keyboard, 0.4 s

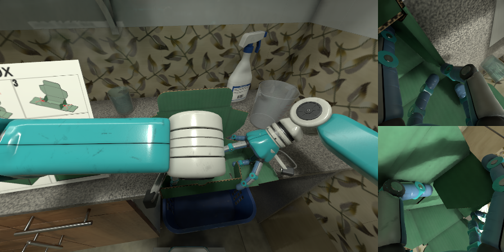R 118 357 214, -70 71 -9, -70 -71 -8, 83, tips 0 -24 118, 71 0 121, 0 73 124, -66 0 123. L -63 310 206, -33 81 48, -89 -10 -45, 8, tips 0 8 123, 78 0 122, 0 -13 123, -39 0 123. Base. Head 0 45. Camera 383, 0 71 71, 100 0 0

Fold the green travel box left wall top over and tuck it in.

R> z8 ring 7 0 0 L> d1 s1 k2 e5 j3 x2
